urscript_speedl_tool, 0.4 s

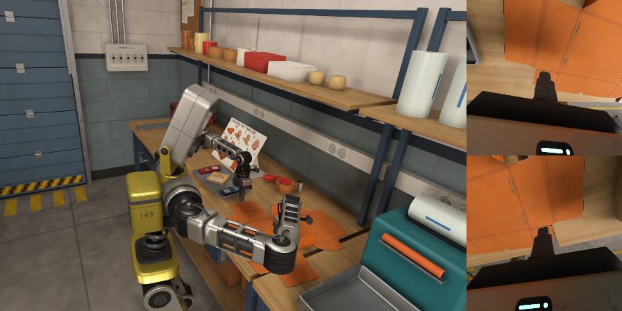R 241 788 929, -2 100 7, 39 7 -92, 0. L 95 787 1268, 4 100 -7, 40 -8 -91, 0. Base. Camera 890, 3 41 91, 100 -7 0

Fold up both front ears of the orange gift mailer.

speedl(in_tool([-0.120, 0.067, 0.083, -0.16, -0.01, 0.00]), a=5) # right
rq_move(255) # right
speedl(in_tool([-0.118, -0.070, 0.085, 0.16, 0.01, 0.00]), a=5) # left
rq_move(255) # left
set_base([0.000, 0.000, 0.000])
